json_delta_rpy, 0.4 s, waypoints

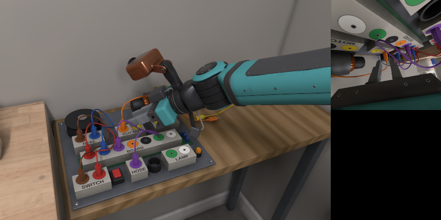R 574 369 70, 35 74 -58, -91 42 0, 24. Camera 52 408 461, 80 -18 -57, -18 -98 5

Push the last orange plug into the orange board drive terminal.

{"arm": {"position": {"x": 12.1, "y": -78.1, "z": 17.8}, "rotation": {"roll": -18.0, "pitch": 8.5, "yaw": 21.8}}}
